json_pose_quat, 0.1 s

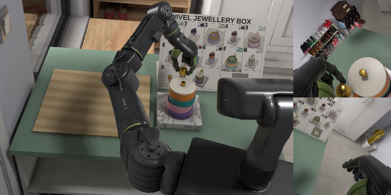R 380 -142 321, 0 0 -100, 100 0 0, 96, tips 15 -12 123, 21 106 124, 4 106 125, -13 107 122, -28 104 102. L 573 253 175, 0 -1 -100, 0 100 -1, 13, tips 11 -29 124, 19 -68 125, 7 -44 64, -10 -42 57, -22 -41 51. Base. Camera -504 105 951, 74 19 -65, 30 -95 7
{"right": {"position": [0.380, -0.142, 0.321], "rotation": [0.000, 0.707, 0.707, -0.001], "gripper": 0.096, "thumb": [0.015, -0.012, 0.123], "index": [0.021, 0.106, 0.124], "middle": [0.004, 0.106, 0.125], "ring": [-0.013, 0.107, 0.122], "little": [-0.028, 0.104, 0.102]}, "left": {"position": [0.573, 0.253, 0.175], "rotation": [0.002, 0.001, 1.000, -0.005], "gripper": 0.013, "thumb": [0.011, -0.029, 0.124], "index": [0.019, -0.068, 0.125], "middle": [0.007, -0.044, 0.064], "ring": [-0.010, -0.042, 0.057], "little": [-0.022, -0.041, 0.051]}, "base": [0.000, 0.000, 0.000]}

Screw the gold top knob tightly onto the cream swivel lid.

{"right": {"position": [0.381, -0.142, 0.321], "rotation": [0.000, 0.707, 0.707, 0.000]}, "left": {"position": [0.573, 0.252, 0.175], "rotation": [0.000, -0.017, 1.000, -0.001], "gripper": 0.012, "thumb": [0.012, -0.029, 0.123], "index": [0.019, -0.067, 0.125]}}
